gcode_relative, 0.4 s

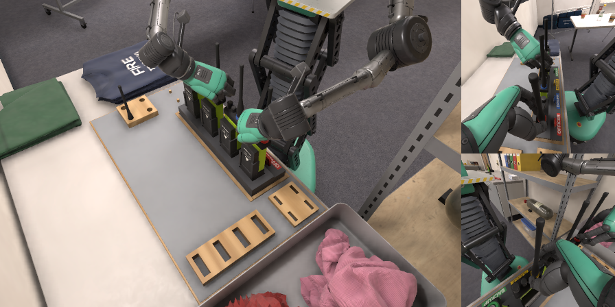R 392 -1 228, -46 -22 -86, -32 95 -6, 26, tips 15 26 124, 24 68 125, 7 67 125, -10 40 66, -21 39 60. L 447 190 229, -48 6 -88, -17 97 16, 18, tips 14 -29 125, 24 -62 125, 6 -62 126, -10 -41 57, -22 -41 52. Base. Camera 888 441 786, -48 -39 -79, -63 78 0

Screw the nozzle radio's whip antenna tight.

T1 G91 G1 X0.0 Y0.0 Z0.0 A0.0 B0.0 C0.0 S20.6
T1 M100 (thumb) 0.1 3.9 0.0
T1 M100 (index) -0.2 -4.8 -0.3
T1 M100 (middle) -1.0 -4.6 0.1
T2 G91 G1 X0.0 Y0.0 Z0.0 A0.0 B0.0 C0.0 S26.8
T2 M100 (thumb) 0.7 0.3 0.0
T2 M100 (index) 0.0 -3.8 0.0
T2 M100 (middle) 0.1 -3.3 0.0
T2 M100 (ring) 0.6 1.7 6.5
T2 M100 (little) 1.3 2.9 5.2
